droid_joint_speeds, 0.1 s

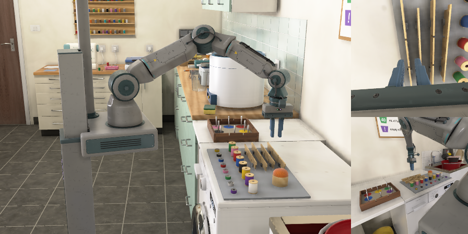R joints -1 58 -45 77 43 62 54, 624 -256 120, 0 -1 -100, -97 25 0, 19. Torso joints 604. Base. Camera -198 -1643 624, 27 93 -27, 96 -28 0

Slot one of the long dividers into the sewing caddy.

[0.03, 0.13, 0.10, 0.00, 0.05, -0.15, -0.05, 0.83, 0.000, 0.000, 0.000, 0.00]
